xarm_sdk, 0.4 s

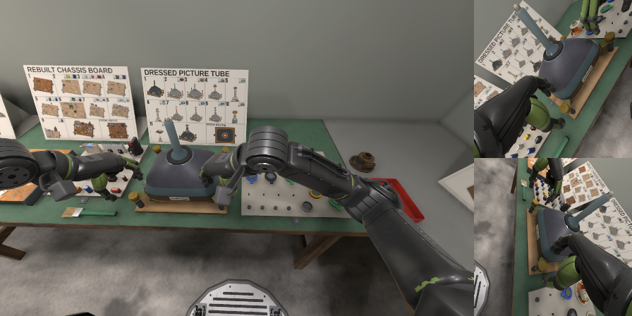R 360 57 121, 1 0 -100, 53 85 1, 60, tips 15 12 124, 23 88 126, 6 86 125, -10 40 66, -22 39 60. L 362 318 118, 2 0 -100, -89 46 -1, 62, tips 15 -11 125, 24 -89 126, 6 -86 125, -10 -40 66, -21 -39 60. Base. Head 2 47. Camera 100 5 524, 68 2 -73, 3 -100 0
right.set_servo_cartesian([360.2, 56.9, 121.2, 179.6, 0.6, 147.7])
right.set_gripper_position(532)
right.move_thumb(14.6, 12.3, 124.5)
right.move_index(23.4, 88.3, 125.5)
right.move_middle(6.0, 86.4, 125.3)
right.move_ring(-9.8, 40.5, 65.9)
right.move_little(-21.5, 39.1, 59.7)
left.set_servo_cartesian([361.9, 317.8, 118.3, -179.2, 0.6, -117.5])
left.set_gripper_position(547)
left.move_thumb(15.4, -10.6, 124.7)
left.move_index(24.0, -88.8, 125.5)
left.move_middle(6.1, -86.0, 125.4)
left.move_ring(-9.8, -40.2, 65.9)
left.move_little(-21.0, -39.5, 59.8)
base.move(0.0, 0.0, 0.0)
head.move(1.8, 47.0)

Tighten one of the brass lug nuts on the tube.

right.set_servo_cartesian([362.4, 59.2, 119.8, 179.8, 0.7, 165.1])
right.set_gripper_position(341)
right.move_thumb(14.6, 20.9, 124.5)
right.move_index(23.4, 73.0, 125.6)
right.move_middle(6.0, 74.5, 125.3)
right.move_ring(-9.8, 40.5, 65.8)
right.move_little(-21.1, 39.2, 59.2)
left.set_servo_cartesian([365.5, 314.7, 93.2, -179.5, 0.3, -108.3])
left.set_gripper_position(326)
left.move_thumb(15.4, -20.6, 124.8)
left.move_index(23.8, -73.2, 125.7)
left.move_middle(6.1, -72.9, 125.5)
left.move_ring(-9.9, -40.0, 65.7)
left.move_little(-21.1, -39.5, 59.5)
base.move(0.0, -0.2, 0.0)
